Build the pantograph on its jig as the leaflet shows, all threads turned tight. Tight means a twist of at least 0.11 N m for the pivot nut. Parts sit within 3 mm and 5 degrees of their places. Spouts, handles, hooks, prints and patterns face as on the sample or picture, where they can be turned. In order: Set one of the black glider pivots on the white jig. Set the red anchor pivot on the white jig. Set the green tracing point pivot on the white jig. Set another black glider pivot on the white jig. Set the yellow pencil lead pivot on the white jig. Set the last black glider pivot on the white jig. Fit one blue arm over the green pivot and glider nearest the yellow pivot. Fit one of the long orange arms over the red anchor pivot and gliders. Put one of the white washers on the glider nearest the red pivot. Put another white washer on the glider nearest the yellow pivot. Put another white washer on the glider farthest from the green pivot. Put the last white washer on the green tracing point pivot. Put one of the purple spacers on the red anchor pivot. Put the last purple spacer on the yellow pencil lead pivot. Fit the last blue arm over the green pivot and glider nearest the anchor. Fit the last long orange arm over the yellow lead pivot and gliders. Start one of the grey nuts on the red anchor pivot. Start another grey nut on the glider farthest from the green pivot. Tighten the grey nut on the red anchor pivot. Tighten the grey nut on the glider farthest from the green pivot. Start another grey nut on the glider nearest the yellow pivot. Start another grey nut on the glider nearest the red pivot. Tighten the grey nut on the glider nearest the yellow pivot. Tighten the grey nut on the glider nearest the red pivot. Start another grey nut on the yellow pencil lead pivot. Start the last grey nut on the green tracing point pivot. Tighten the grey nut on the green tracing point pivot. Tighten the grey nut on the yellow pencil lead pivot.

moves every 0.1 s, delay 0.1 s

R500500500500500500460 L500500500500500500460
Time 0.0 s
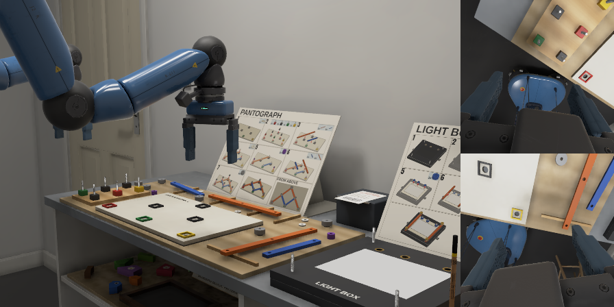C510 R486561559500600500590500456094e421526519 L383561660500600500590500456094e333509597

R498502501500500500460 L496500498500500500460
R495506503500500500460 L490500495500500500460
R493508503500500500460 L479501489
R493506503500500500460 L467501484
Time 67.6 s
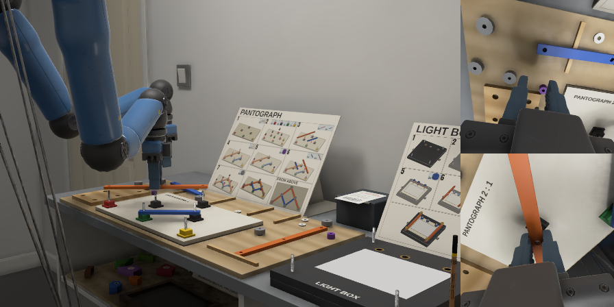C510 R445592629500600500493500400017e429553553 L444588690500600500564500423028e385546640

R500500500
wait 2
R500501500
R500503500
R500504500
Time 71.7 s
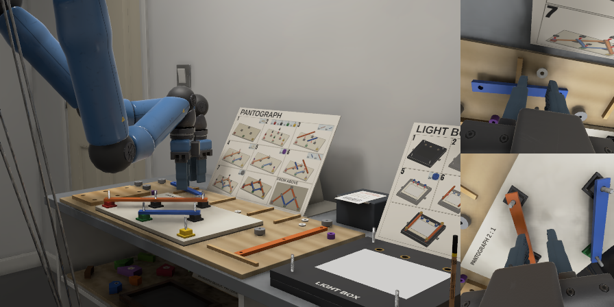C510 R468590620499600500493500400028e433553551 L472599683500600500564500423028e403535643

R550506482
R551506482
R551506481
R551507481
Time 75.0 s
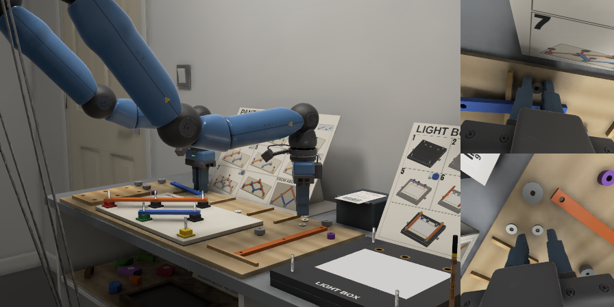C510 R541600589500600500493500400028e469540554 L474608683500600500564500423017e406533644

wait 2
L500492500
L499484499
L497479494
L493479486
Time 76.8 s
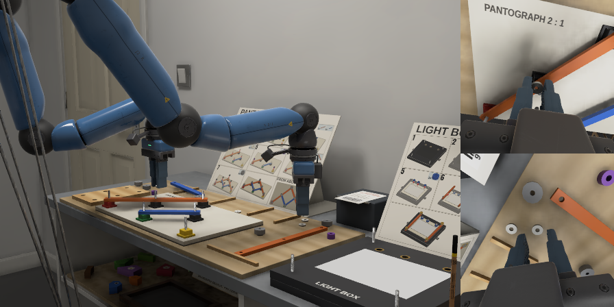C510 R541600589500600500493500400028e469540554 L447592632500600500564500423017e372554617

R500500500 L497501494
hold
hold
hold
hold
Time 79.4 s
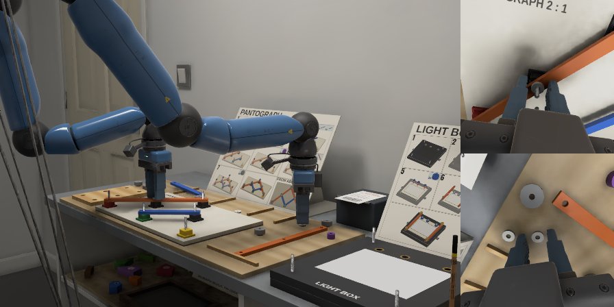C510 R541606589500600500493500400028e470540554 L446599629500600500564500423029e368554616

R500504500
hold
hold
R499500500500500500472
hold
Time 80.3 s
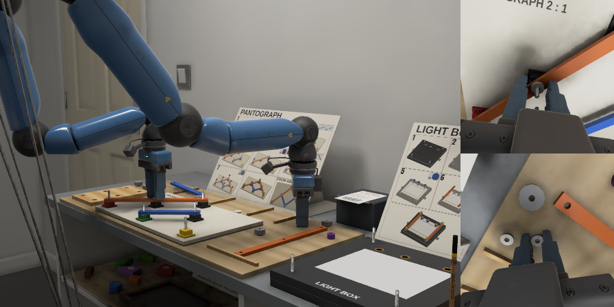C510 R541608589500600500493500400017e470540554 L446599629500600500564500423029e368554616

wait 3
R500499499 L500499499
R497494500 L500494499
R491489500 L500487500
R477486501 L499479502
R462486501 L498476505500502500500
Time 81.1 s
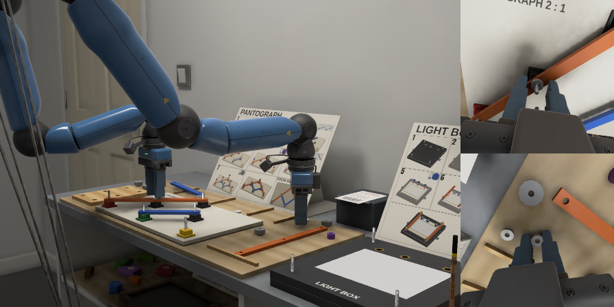C510 R539605590500600500493500400017e468541553 L446596629500600500564500423029e369554616

R452488502 L496484516500505500500
R449490502 L494495528500509500500
R448491502 L493504539500512500500
R448491503 L492510545501514500500
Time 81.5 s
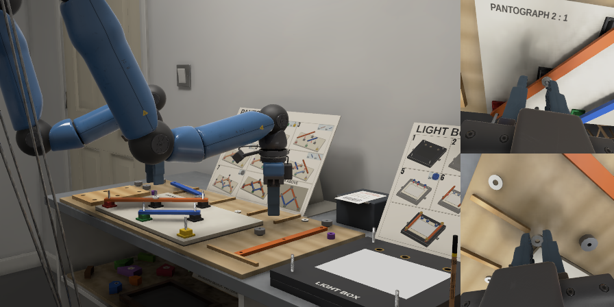C510 R520600591501600500493500400017e453549549 L444589636500600500558500419029e370554618

R448491503 L491512547501514500500
R448491502 L491512547500515500500
R447490502 L491512547500515500500
R449490502 L491512546501514500500
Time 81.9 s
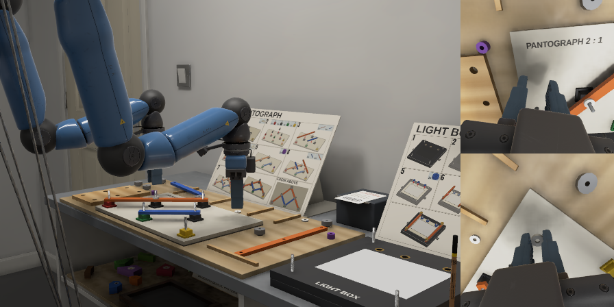C510 R498596593501600500493500400017e438554543 L442594656500600499539499408029e372553622

R455493502 L492510540501512500500
R462495501 L494508532501510500500
R473498501 L496506522501507500500
R484500500 L498503513501504500500
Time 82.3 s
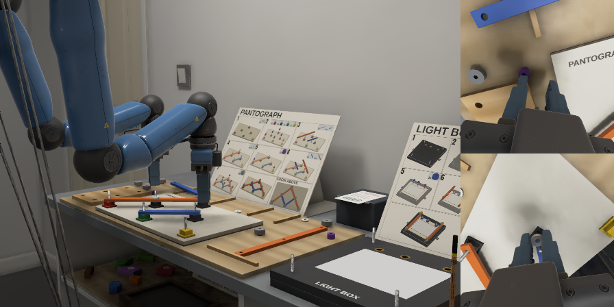C510 R478592594501600500493500400017e428555536 L439599674500600499521499402029e375552628

R493500500 L499501506
R498500500
hold
hold
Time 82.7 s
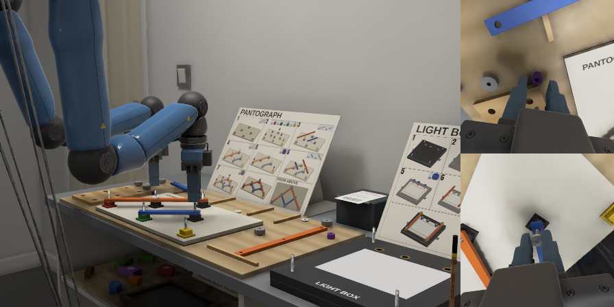C510 R474592595500600500493500400017e426555534 L438600678500600500518500402029e375551629

hold
R500501500
R500503500
R500505500
R500505500
R500505500
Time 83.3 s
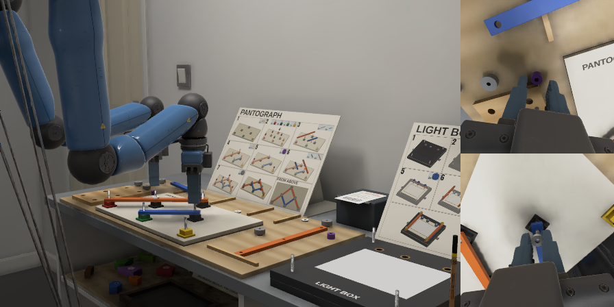C510 R474593595500600500493500400017e426555534 L438600678500600500518500402029e375551629

R499505500
R499504500
R500504500
R500505500
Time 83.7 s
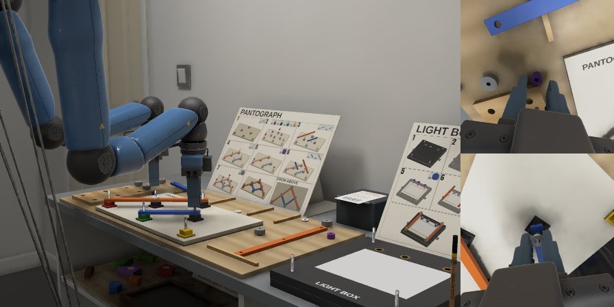C510 R474596595500600500493500400017e426555534 L438600678500600500518500402029e375551629

R500505500
R500504500
R500504500
R500504500
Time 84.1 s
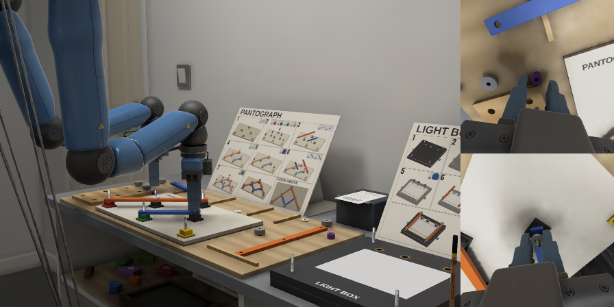C510 R474598595500600500493500400017e426555533 L438600678500600500518500402029e375551629

hold
hold
R500500500500501500511
hold
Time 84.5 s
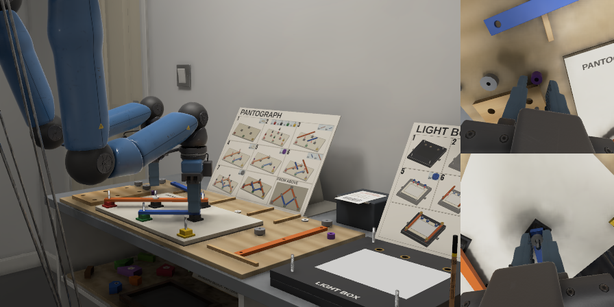C510 R474599595500600500493500400017e426555533 L438600678500600500518500402029e375551629

hold
hold
R500499499
R500492499
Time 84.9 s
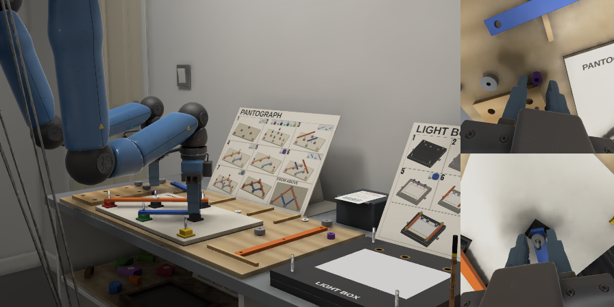C510 R474599595500600500492500400028e425555533 L438600678500600500518500402029e375551629

R500484500
R503477501501500499500
R507476501
R521486502500501500500
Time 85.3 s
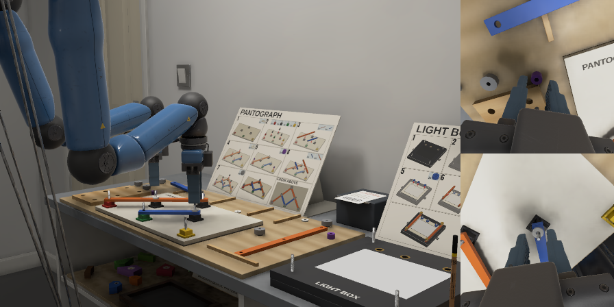C510 R475592595501600501492501400028e426555534 L438600678500600500518500402029e375551629

R536497504499502501500
R547505505499503501500 L501500500
R553508506499503500500
R555509506500503499500
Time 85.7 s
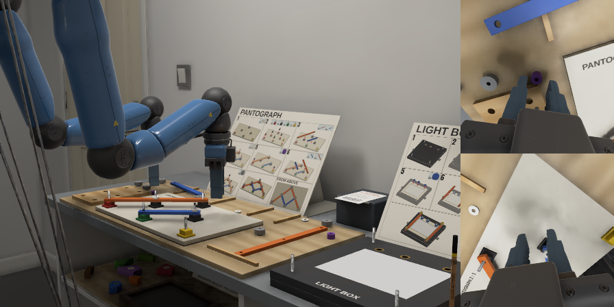C510 R492590596500600500489500401028e434554542 L438600678500600500518500402029e375551629

R554509505500503499500
R553509505500503499500
R553509506500503499500
R554510506500504500500
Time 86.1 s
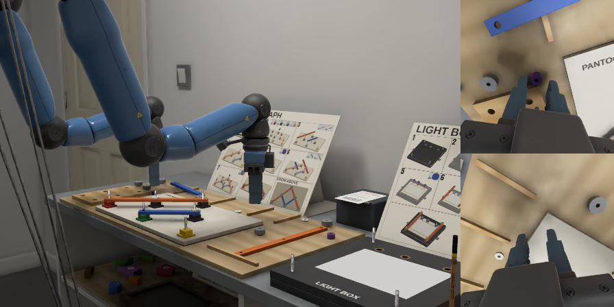C510 R515595597500600500484500401028e450550550 L438600678500600500518500402029e375551629

R554510506500504500500
R548508505500503499500
R540506505
R528504504501501499500
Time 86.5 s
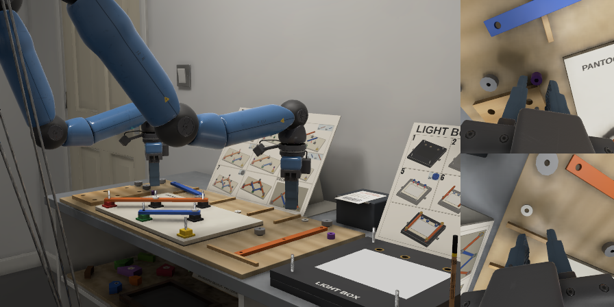C510 R538599599499600499480499402028e467540557 L439600678500600500518500402029e375551629

R517502502501501499500
R507501501500501499500
R502500501
hold
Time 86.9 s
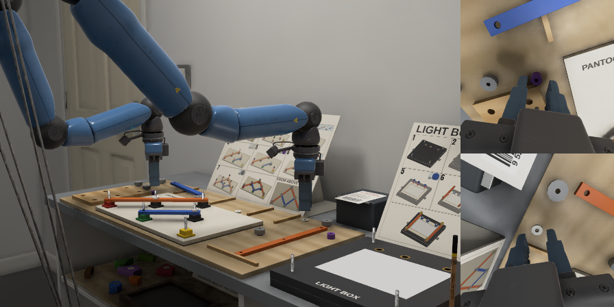C510 R544600599500600500478500402028e475534560 L438600678500600500518500402029e375551629

hold
R500504500
R500509500
R499513500
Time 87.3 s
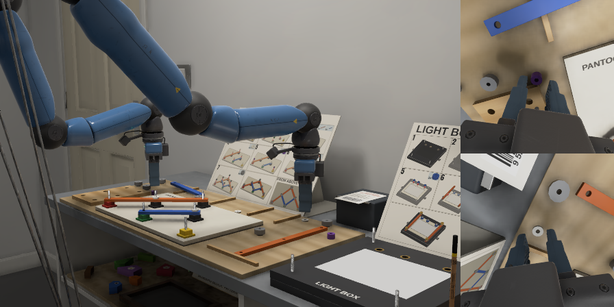C510 R544601600500600500478500402028e475534560 L438600678500600500518500402029e375551629

R500515500
R500513500
R500508500
R500504500
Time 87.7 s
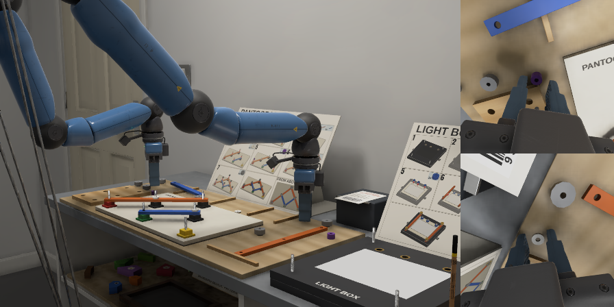C510 R544607600500600500478500402028e476533561 L438600678500600500518500402029e375551629

hold
hold
R500500500500500500472
hold
hold
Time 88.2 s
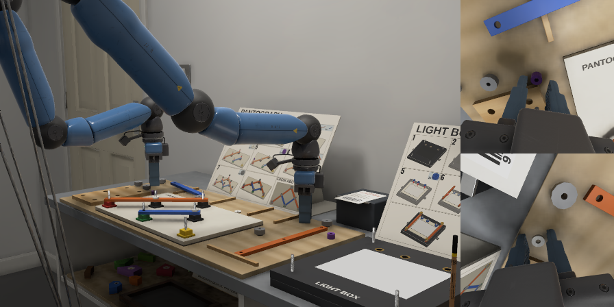C510 R544608600500600500478500402026e476533561 L438600678500600500518500402029e375551629

hold
hold
hold
R499493499
R497487500
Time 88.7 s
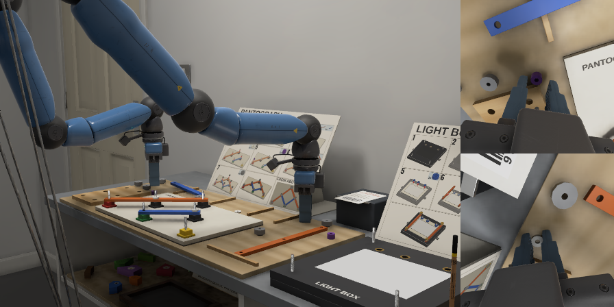C510 R544608600500600500478500402016e476533561 L438600678500600500518500402029e375551629

R487484504
R475485509
R464488513
R456491516
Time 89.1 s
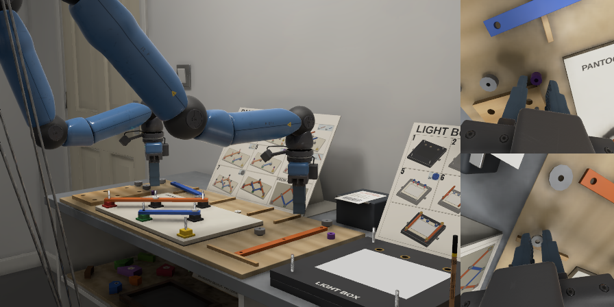C510 R541602601500600500478500402016e471537560 L439600678500600500518500402029e375551629

R452492517
R452492518
R453493518
R453493517
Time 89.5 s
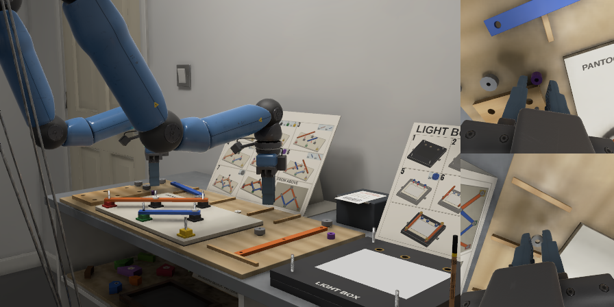C510 R519598610501600500478500402016e457544559 L438600678500600500518500402029e375551629

R453493517
R453492517
R453492517
R454493517
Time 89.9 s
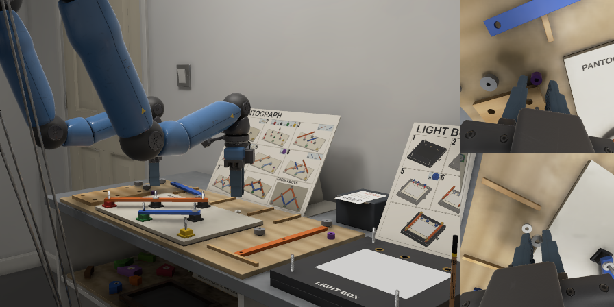C510 R499594618501600500478500402016e447548558 L438600678500600500518500402029e375551629

R460494515
R467496512
R477499509
R487502505
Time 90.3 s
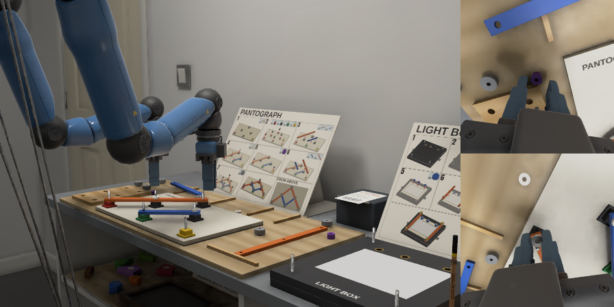C510 R481592625501600500478500402016e441550559 L438600678500600500518500402029e375551629

R495502502
hold
hold
R500499500
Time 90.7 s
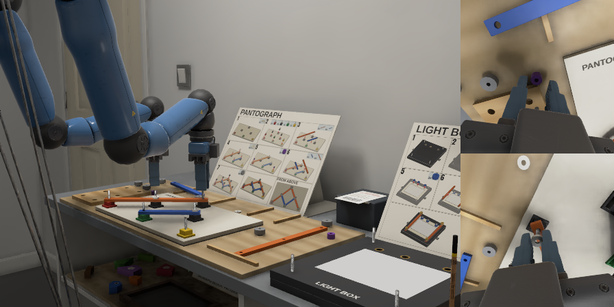C510 R478592627500600500478500402016e439550559 L438600678500600500518500402029e375551629

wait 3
R500501499
R500503499
R500505499
R500505500
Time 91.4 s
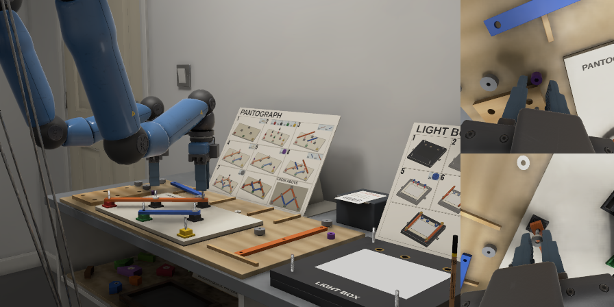C510 R478593627500600500478500402016e439550559 L438600678500600500518500402029e375551629

R500505500
R500504500
R500504499
R500504499
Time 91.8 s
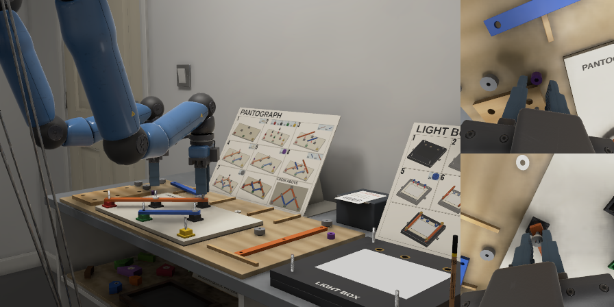C510 R478595627500600500478500402016e439550558 L438600678500600500518500402029e375551629

R500505500
R500505500
R500504500
R500504500
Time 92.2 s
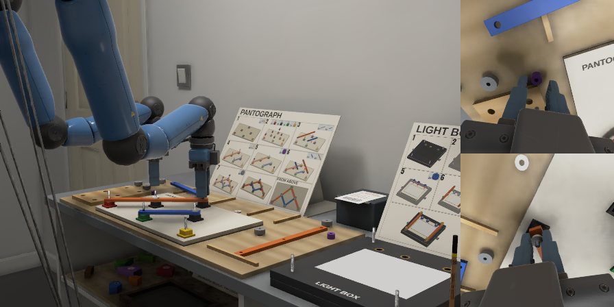C510 R478597627500600500478500402016e439550558 L438600678500600500518500402029e375551629

R500504500
hold
hold
R499500500500500500512
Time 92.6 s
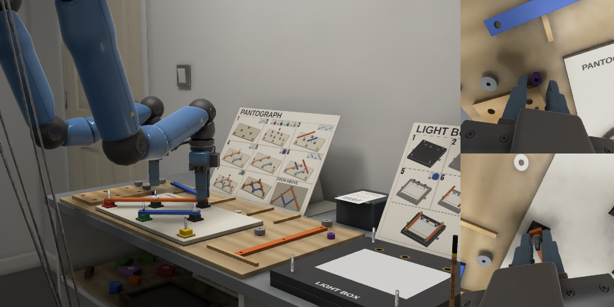C510 R478599627500600500478500402016e439550558 L438600678500600500518500402029e375551629

hold
R500500500
hold
R500499500
R500493500
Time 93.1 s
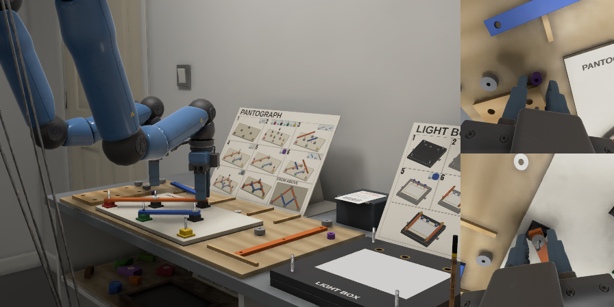C510 R478599627500600500478500402028e439550558 L438600678500600500518500402029e375551629

R500487500
R501482500
R504481499500499500500
R514489497500498500500
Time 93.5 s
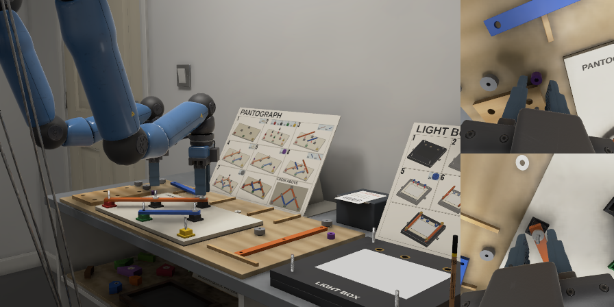C510 R478594627500600500478500402028e439550558 L438600678500600500518500402029e375551629

R525501496500496500500
R534511495500495500500
R538516494500494500500
R535516494500494500500
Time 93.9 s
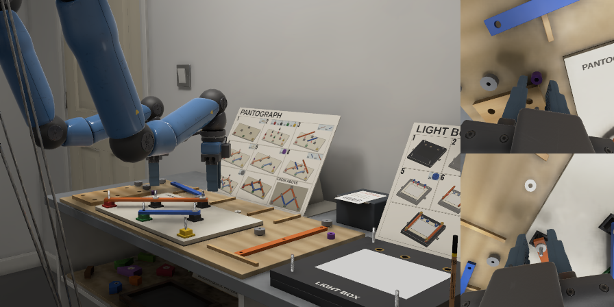C510 R488593625500600500484500401028e444548560 L438600678500600500518500402029e375551629

R528513495500495500500
R519509496
R511504498500499499500
R505502499500499499500
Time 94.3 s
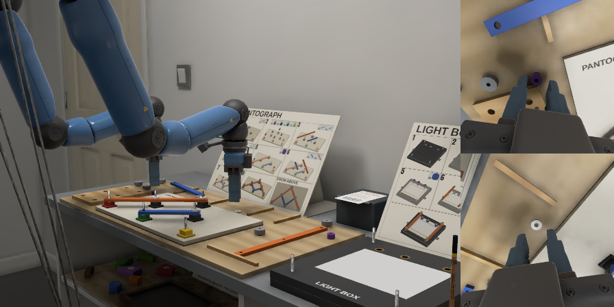C510 R500599622499600500490500400028e449546561 L439600678500600500518500402029e375551629

hold
hold
hold
R499504500
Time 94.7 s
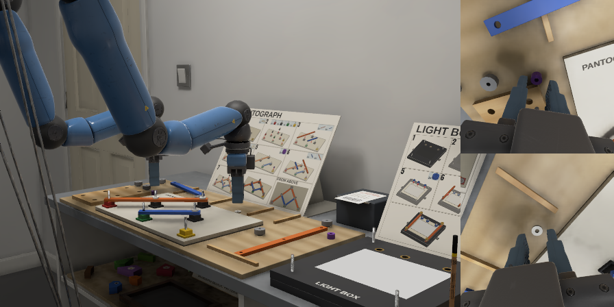C510 R502600622500600500491500400028e450546561 L438600678500600500518500402029e375551629

R499508500
R500513500
R500515501
R500512500
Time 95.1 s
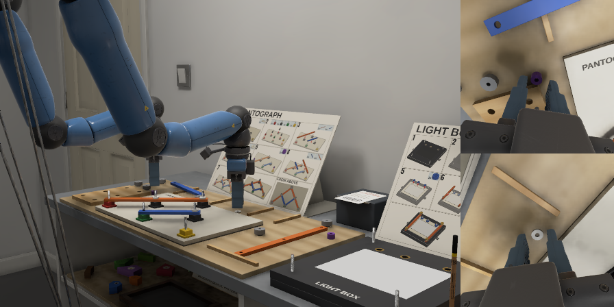C510 R502604622500600500491500400028e450546561 L438600678500600500518500402029e375551629

R500508500
R500504500
R500502500
hold
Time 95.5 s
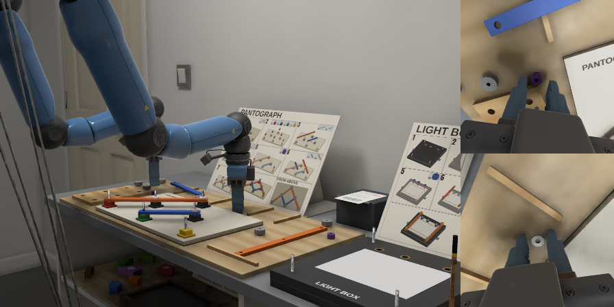C510 R502607622500600500491500400028e450546561 L438600678500600500518500402029e375551629

hold
R500500500500500500472
hold
hold
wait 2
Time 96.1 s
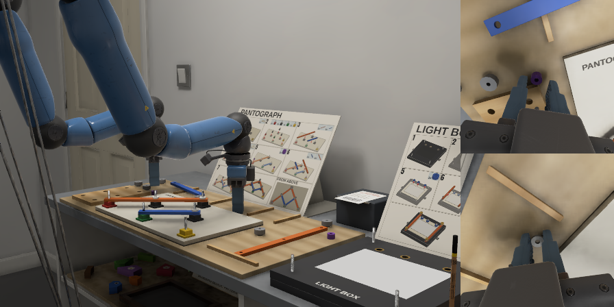C510 R502608622500600500491500400017e450546562 L438600678500600500518500402029e375551629

hold
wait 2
R499492499
R497484498
R488482495
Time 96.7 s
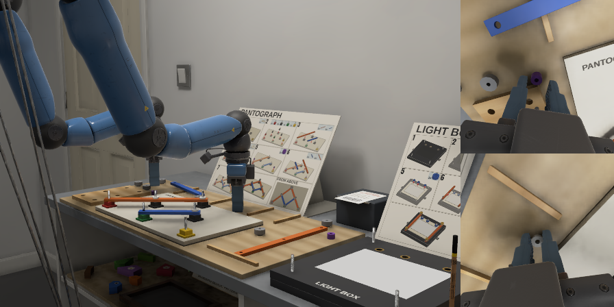C510 R502605622500600500491500400016e450546561 L438600678500600500518500402029e375551629

R476483489
R464486483
R455490479
R452492477
